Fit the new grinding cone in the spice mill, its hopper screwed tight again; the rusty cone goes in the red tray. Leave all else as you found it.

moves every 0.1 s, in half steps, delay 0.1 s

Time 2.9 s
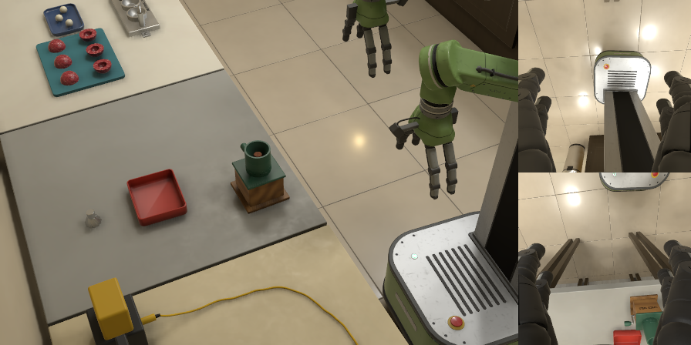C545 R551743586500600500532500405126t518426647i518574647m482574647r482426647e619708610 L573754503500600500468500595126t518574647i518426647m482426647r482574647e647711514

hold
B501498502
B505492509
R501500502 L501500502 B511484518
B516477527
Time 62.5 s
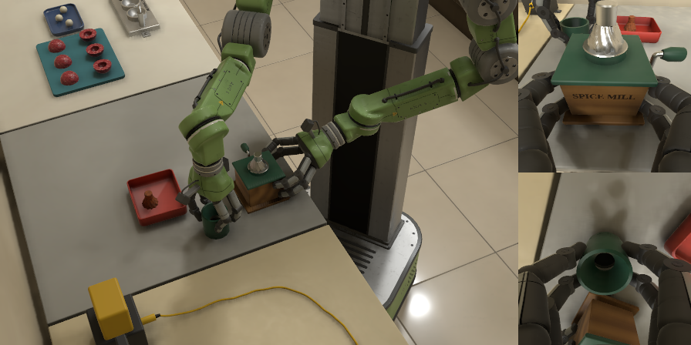C545 R464784499500600499422501563035t519474646i518525646m482527646r482473645e484719574 L495784529414534461459501591077t518546646i518453646m482453646r482546646e618730562

R498478501t499534484 Li499557480m499556479r499444481
R504458504500498500500 Li499557480m499556479r499444481
R511436513500494500500 Li499557480m499556479r499444481
R520420523500486500500 Li499557480m499556479r499444481
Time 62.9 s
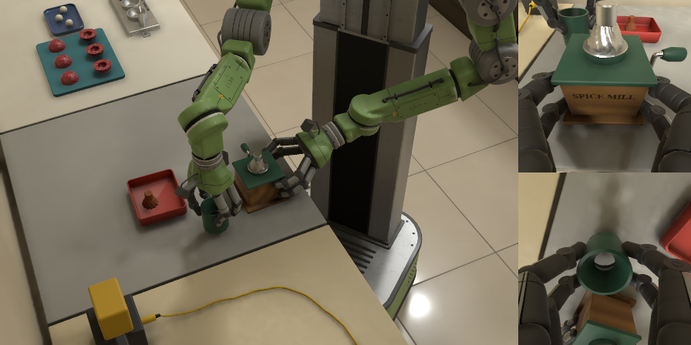C545 R465776499500600499421501561035t519474646i518525646m482527646r482473645e484717575 L495784529414534461459501591077t518546646i518453646m482453646r482546646e618730562

R533416539502478499500 Li499557480m499556479r499444481
R542418548503472501500 Li499557480m499556479r499444481
R546418553503470501500 Li499557480m499556479r499444481
R548424557502470499500 Li499557480m499556479r499444481
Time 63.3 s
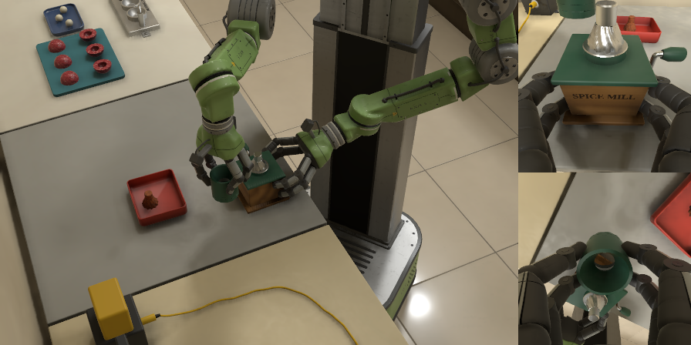C545 R472759509499600499411500545035t519474646i518525646m482527646r482473645e488711583 L495784529414534461459501591077t518546646i518453646m482453646r482546646e618730562

R553436561502468499500e516478550
R557454566502468499500e517498552
R559478569502470499500e515508557
R547498555504476498500
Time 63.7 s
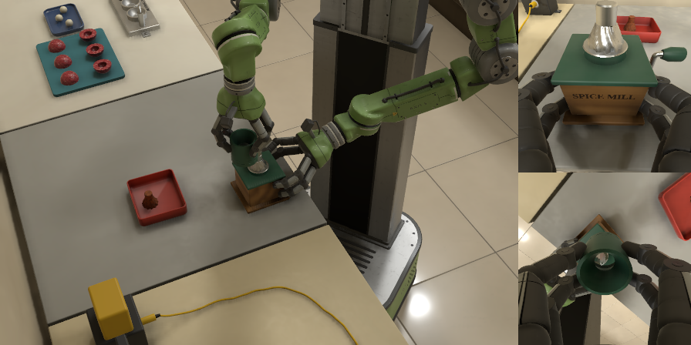C545 R484749522500600499403500524035t519474646i518525646m482527646r482473645e491710596 L495784529414534461459501591077t518546646i518453646m482453646r482546646e618730562

R527512531504484498500
R511516513502492499500
hold
hold
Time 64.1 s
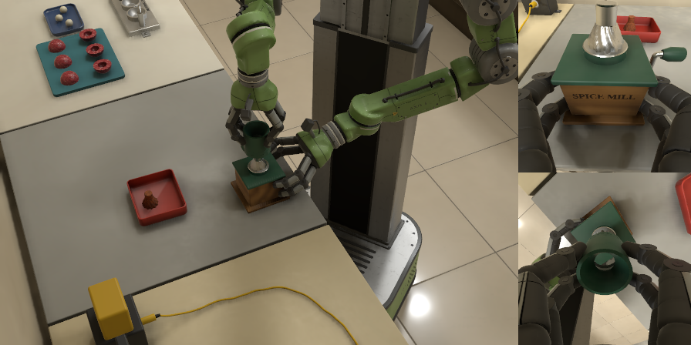C545 R488751526500600500401500517035t519474646i518525646m482527646r482473645e492711600 L495784529414534461459501591077t518546646i518453646m482453646r482546646e618730562

R501498502
hold
R501504502500498500500
R501516502
R501530502
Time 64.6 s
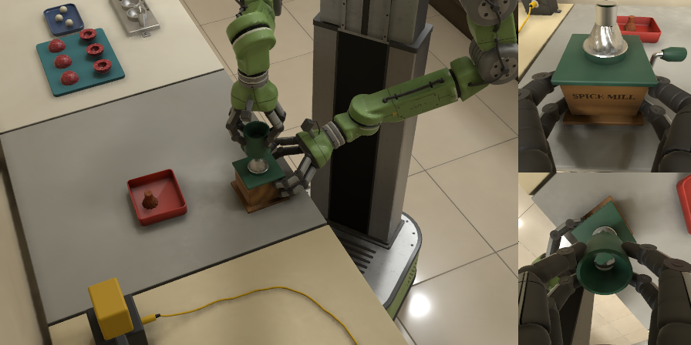C545 R488752526500600500401500516035t519474646i518525646m482527646r482473645e492712600 L495784529414534461459501591077t518546646i518453646m482453646r482546646e618730562

R501540502
R498540501
R499530503
R501522502
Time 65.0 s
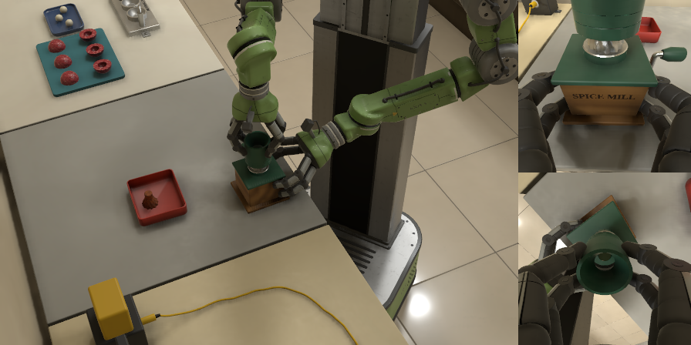C545 R488761526500600501401500516035t519474646i518525646m482527646r482473645e492717601 L495784529414534461459501591077t518546646i518453646m482453646r482546646e618730562

R501516502i501452471m501452473r501546475
R501510502i501452471m501452473r501546475
Ri501452472m501452473r501546475
Ri501452472m501452473r501547475
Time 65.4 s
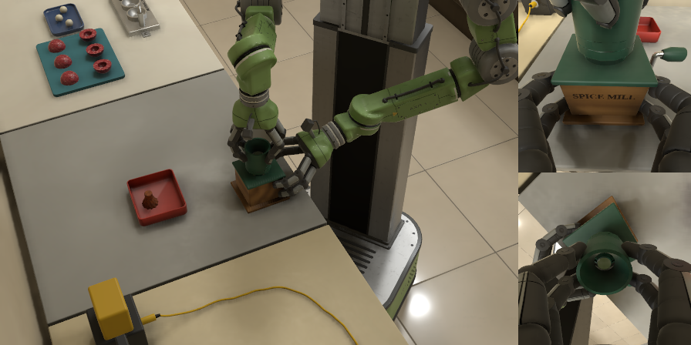C545 R488763526500600500401500516035t519474646i518525646m482527646r482473645e492718601 L495784529414534461459501591077t518546646i518453646m482453646r482546646e618730562

R499502503i501452472m501452473r501546475
Ri501452472m501452473r502546475
R499502503501516502500i502452472m502452473r502547475
R499502503501544502500i502452472m502452473r502547475
R499502503500572500500i502452472m502452473r502547475
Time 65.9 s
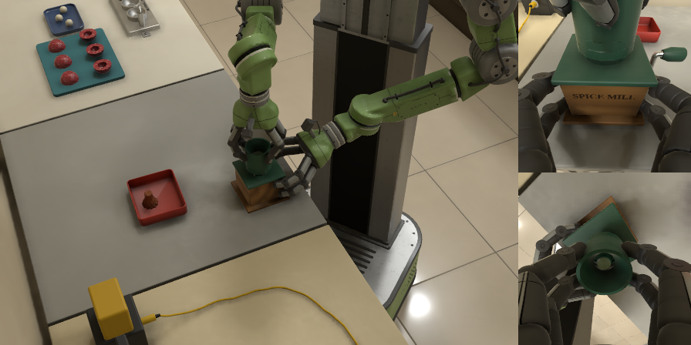C545 R488763526499600500403499525035t519474646i518525646m482527646r482473645e492719601 L495784530414534462459501591077t518546646i518453646m482453646r482546646e618730562

R499502503500592500500i502452471m502452473r502546475
R499502503500604500500i502452472m502452473r502546475
R501502502500608500500i502452472m502452473r502546475
R501502502502608499500i502452472m502452473r502547475
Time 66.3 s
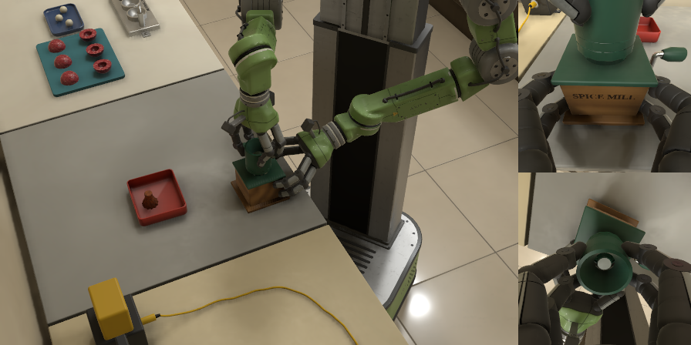C545 R488763526500600500441500581035t519474646i518525646m482527646r482473645e492722600 L495784530414534462459501591077t518546646i518453646m482453646r482546646e618730562

R500502500502606499500i502452472m502452473r502546475e500506496
R498502501500606500500i502452472m502452473r502546475e500500500
R499502503500608500500t498534484i502452471m502452473r502546475e501498502
R501502502500608500500i502452472m502452473r502546475
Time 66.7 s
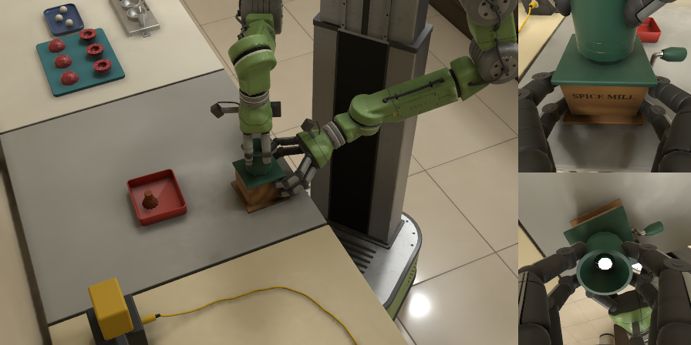C545 R488763526500600500516500599035t519474646i518525646m482527646r482473645e492723600 L495784529414534461459501591077t518546646i518453646m482453646r482546646e618730562

R501502502500606500500i502452472m502452473r502546475e499506498
R500502500500606500500i502452471m502452473r502546474e500500500
R500502500500608500500i502452472m502452473r502546475e500498500
R500502500500608500500i502452471m502452473r502546475e500500500
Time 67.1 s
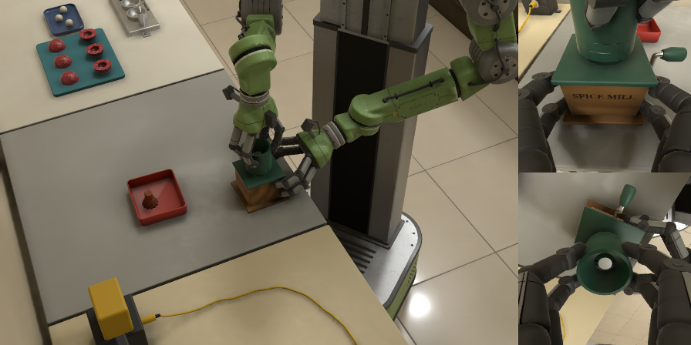C545 R488764526500600500582500558035t519474646i518525646m482527646r482473645e492724599 L495784529414534461459501591077t518546646i518453646m482453646r482546646e618730562

R501502502500606500500i502452471m502452473r502546474e500502500
R500502500500606500500i502452471m502452473r502546475e500502500
R500502500500608500500i502452471m502452473r502546475e500502500
R498502501500608500500i502452472m502452473r502546475e500502500
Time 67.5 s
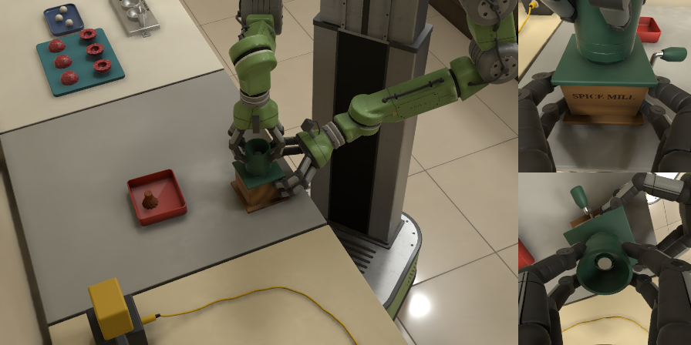C545 R488764526500600500598500482035t519474646i518525646m482527646r482473645e492724599 L495784529414534461459501591077t518546646i518453646m482453646r482546646e618730562

R498502501500606500500i502452472m502452473r502546475e501504502
R498502501500606500500i502452471m502452473r502546475e501502502
R500502500501608502500i502452471m502452473r502546475e501502502
R500502500501608502500i502452471m502452473r502546475e501502502
